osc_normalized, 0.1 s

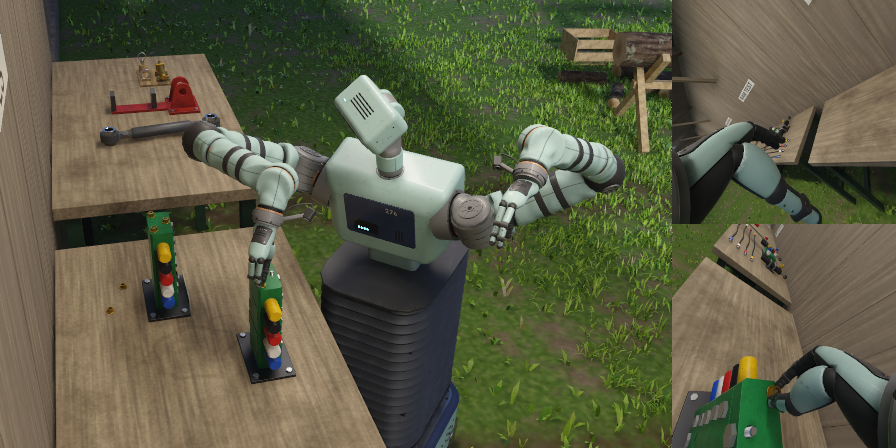R 565 -83 232, 1 -2 -100, 99 11 1, 3, tips 12 28 105, 14 51 105, 5 38 59. L 421 363 400, 33 0 -94, -94 0 -33, 81, tips 13 11 103, 20 -88 105, 5 -90 105. Base. Camera 1702 627 1157, -78 -37 -51, -45 89 4

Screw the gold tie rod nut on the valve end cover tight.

[0.000, 0.000, 0.000, 0.000, 0.000, 0.000, 0.78, -0.009, -0.003, 0.000, 0.007, 0.002, 0.001, 0.000, 0.000, 0.000, 0.000, 0.000, 0.000, 0.000, 0.000, 0.000, -1.00, 0.000, 0.000, 0.000, 0.000, 0.000, 0.000, 0.000, 0.000, 0.000, 0.000, 0.000, 0.000]
